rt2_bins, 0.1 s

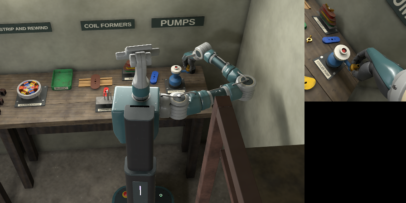R 542 -247 136, -1 0 -100, 88 47 -1, 16, tips 7 31 123, 24 61 125, 6 63 125, -10 40 59, -21 40 54. Base. Camera -1061 -71 1545, 69 1 -73, 3 -100 1

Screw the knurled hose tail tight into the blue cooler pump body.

0 128 128 128 129 128 106 254 129 131 126 128 126 127 128 126 127 128 128 128 128 128 128 128 128 128
